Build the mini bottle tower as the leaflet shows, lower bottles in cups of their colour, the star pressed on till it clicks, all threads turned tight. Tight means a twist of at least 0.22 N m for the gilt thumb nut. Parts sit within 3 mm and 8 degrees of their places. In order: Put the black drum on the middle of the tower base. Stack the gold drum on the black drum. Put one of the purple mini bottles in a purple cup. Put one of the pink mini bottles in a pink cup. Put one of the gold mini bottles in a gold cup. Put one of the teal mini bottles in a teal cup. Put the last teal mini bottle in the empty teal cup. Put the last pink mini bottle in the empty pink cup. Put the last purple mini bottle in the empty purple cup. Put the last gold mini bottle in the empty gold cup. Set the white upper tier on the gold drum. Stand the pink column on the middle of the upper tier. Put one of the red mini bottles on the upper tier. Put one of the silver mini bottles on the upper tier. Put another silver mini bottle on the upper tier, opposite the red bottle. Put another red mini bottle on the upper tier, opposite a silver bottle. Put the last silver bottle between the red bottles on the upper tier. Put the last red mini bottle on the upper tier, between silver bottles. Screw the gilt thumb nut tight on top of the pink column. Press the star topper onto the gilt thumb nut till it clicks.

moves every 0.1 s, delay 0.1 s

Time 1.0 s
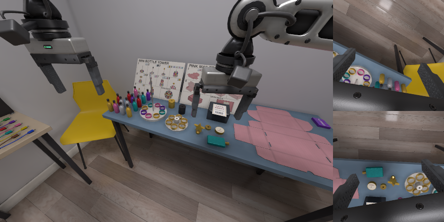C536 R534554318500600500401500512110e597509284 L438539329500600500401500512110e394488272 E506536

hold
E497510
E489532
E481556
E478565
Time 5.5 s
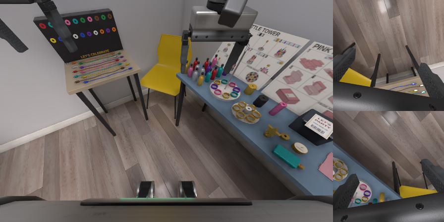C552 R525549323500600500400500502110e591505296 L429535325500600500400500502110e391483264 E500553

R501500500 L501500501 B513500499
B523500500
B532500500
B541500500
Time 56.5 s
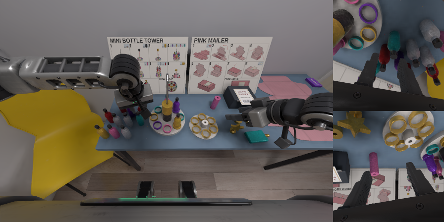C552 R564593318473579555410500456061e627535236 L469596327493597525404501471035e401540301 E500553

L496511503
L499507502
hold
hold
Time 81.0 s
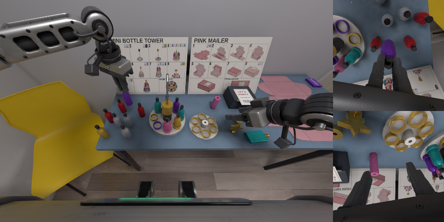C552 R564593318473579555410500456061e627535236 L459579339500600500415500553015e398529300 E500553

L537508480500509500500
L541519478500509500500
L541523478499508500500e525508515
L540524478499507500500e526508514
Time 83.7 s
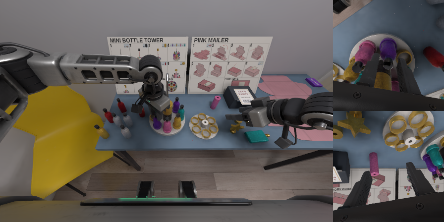C552 R564592318473579555410500456061e627535236 L488602322500600500428500569032e417539310 E500553

L495476499500498500500
L488470498500496500503
L473477496500494500500
L461490493500491500500
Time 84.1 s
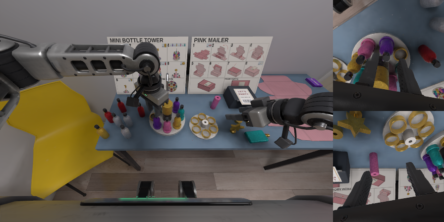C552 R564592318473579555410500456061e627535236 L484591322500600500426500567035e411533308 E500553

L452500491500491500500
L449503490500492500500
L447505490500493500500
L447506490500492500500
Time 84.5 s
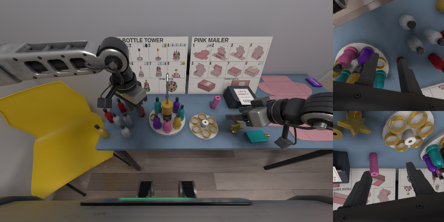C552 R564592318473579555410500456061e627535236 L466591319500600500418500558035e397534299 E500553

L447506490499492500500e463498458
L448506490499493501500
L450505491500493501500
L453505492500493500500
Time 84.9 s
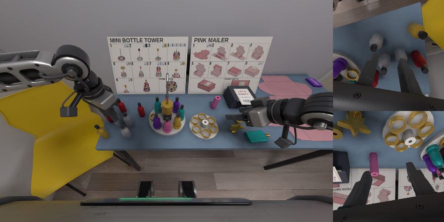C552 R564592318473579555410500456061e627535236 L441593314500600500412500547035e377534276 E500553

L465507494500495500500
L479509496500497501500
L490511498500498501500
L497511499
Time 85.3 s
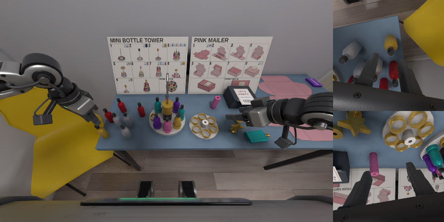C552 R564592318473579555410500456061e627535236 L428597312500600500409500541035e372534266 E500553

L500508500
hold
hold
hold
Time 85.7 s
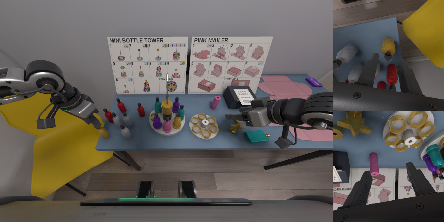C552 R564592318473579555410500456061e627535236 L428599312500600500409500541035e372535267 E500553

L500504500
L500509500
L500513500
L500514500
L500512500
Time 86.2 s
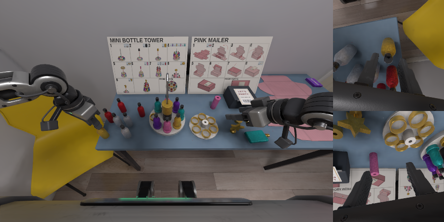C552 R564592318473579555410500456061e627535236 L428603312500600500409500541035e373536267 E500553

L500507501
L500503500
hold
hold
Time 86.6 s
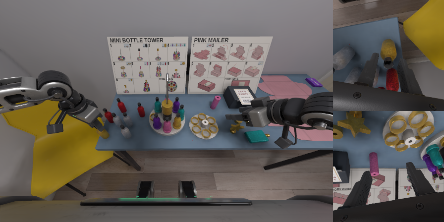C552 R564592318473579555410500456061e627535236 L428606312500600500409500541035e373537267 E500553

L500500500500500500476
hold
hold
L500500500500500500494
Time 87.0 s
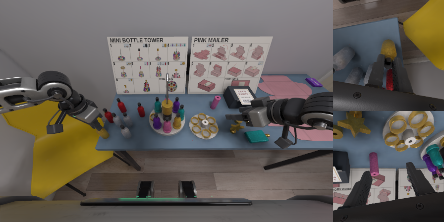C552 R564592318473579555410500456061e627535236 L428606312500600500409500541015e373537267 E500553

L500499500
L500493500
L500484501500500500504
L501471501500502500500
L502459501500504500500
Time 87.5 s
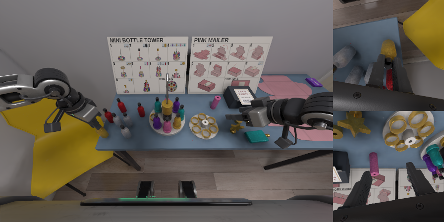C552 R564592318473579555410500456061e627535236 L428602312500600500409500541015e372535267 E500553

L510453504500504500500e502486509
L520455508500505500500e510484521
L533466514500507500500
L543479517499508500500
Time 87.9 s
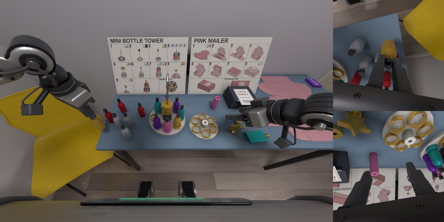C552 R564593318473579555410500456061e627535236 L434583315500600500412500547015e376530275 E500553

L548490520500508500500
L550497521500507500500
L550500521500506500500
L550501521500505499500
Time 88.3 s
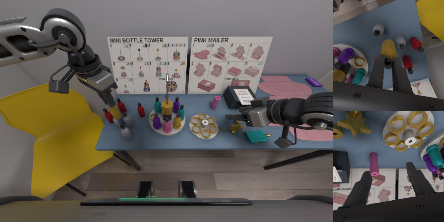C552 R564592318473579555410500456061e627535236 L454579323499600499418500557015e392528295 E500553

L550502521501507499500e543496533
L549506520501509500500
L543517517501508500500
L534528513500505499500
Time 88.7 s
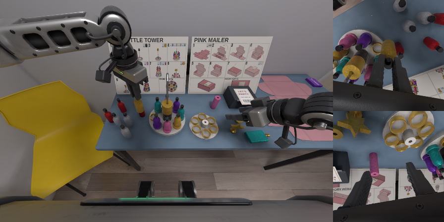C552 R564592318473579555410500456061e627535236 L476581331499600500425500566015e410528307 E500553

L519532508500503499500
L508530504500502500500
L502523501501502500500
L500515500
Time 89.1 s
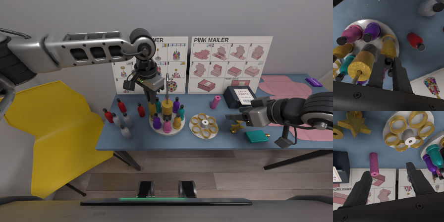C552 R564592318473579555410500456061e627535236 L483592334500600499427500569015e416533309 E500553

L499508500
hold
hold
hold
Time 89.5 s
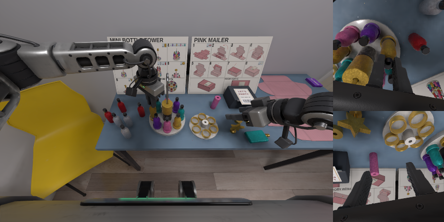C552 R564592318473579555410500456061e627535236 L483597334500600500428500570015e416536309 E500553

R497503500500499500483 L500501499
R492508499500498500500 L500503499
R484515498500495500500 L500506500
R477521497500493500500 L500507500
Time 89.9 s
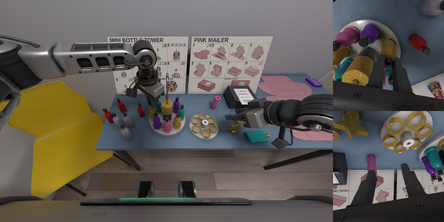C552 R562595318472579555411500454044e627535237 L483598334500600500428500570015e416536309 E500553

R473526497500492500500 L500508500
R472527498500492500500 L500509500
R478523500500493500500e493505530 L500506500
R485517502500495500500e494508521 L500503500500500500517
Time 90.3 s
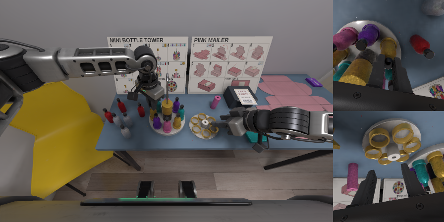C552 R550606317465579551418500443044e626535254 L483601334500600500428500570015e416538309 E500553

R492512504 L500501500
R495508505500499500500 L500500500
R497504503 L500495500
L499487500
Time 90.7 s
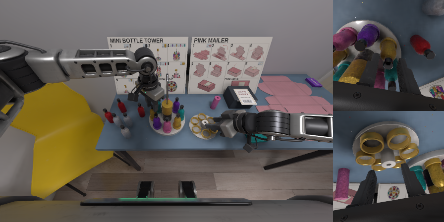C552 R547611319464579550419500441044e624537259 L483602334500600500428500570032e416538309 E500553

L495479500500498500500
L488475500500495500500
L476482499499491500500
L465491499500488500500
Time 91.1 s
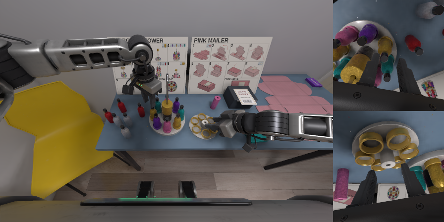C552 R547611319464579550419500441044e624537260 L480593334500600500425500566032e413534309 E500553

L456498499500487500500
L450500499500487500500
L448500499499487500500
L448500498500488500500
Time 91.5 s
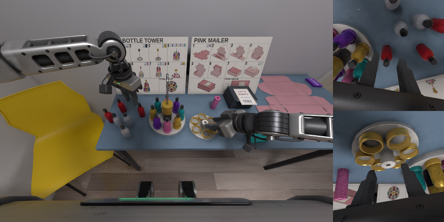C552 R547611319464579550419500441044e624537259 L458592334500600500412500548032e395533298 E500553

L449500498500488500500
L449500499500488500500
L452500499500488501500
L458500499500490501500
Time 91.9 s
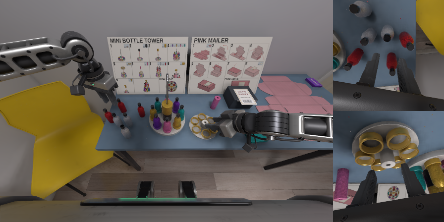C552 R547611319464579550419500441044e624537259 L438592334501600500406500534032e385534288 E500553

L470500499500493500500
L481500500500495500500
L491500500
Le499495500
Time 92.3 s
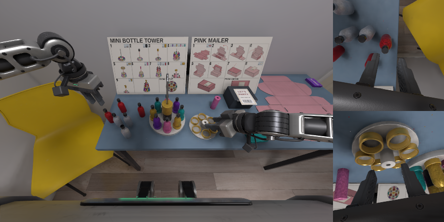C552 R547611319464579550419500441044e624537259 L426592333500600500403500524032e379534279 E500553

hold
hold
R498505503
R496510507
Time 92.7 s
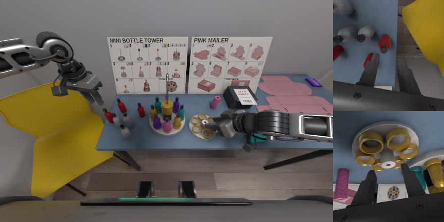C552 R547611319464579550419500441044e624537260 L427592333500600500403500524032e379532279 E500553

R494514510
R493516510
R494513507
R496507504
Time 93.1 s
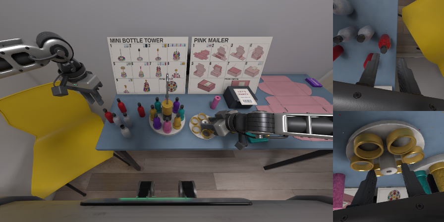C552 R544617323464579550419500441044e621540267 L427592333500600500403500524032e379532279 E500553

hold
R500501500
R500500500500500500478
R500500500
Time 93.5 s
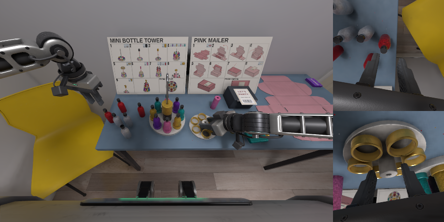C552 R544618323464579550419500441029e621541268 L427592333500600500403500524032e379532279 E500553

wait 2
R500498500
R500493500500500500490
R500484500
R500470500
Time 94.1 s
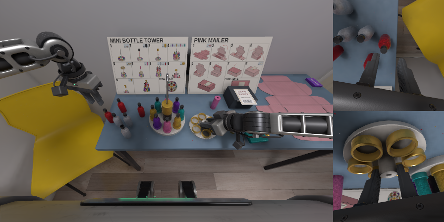C552 R544617323464579550419500441029e621540267 L427592333500600500403500524032e379532279 E500553

R500456501
R500448501
R500445500e505480486 Le499500500
R500444500
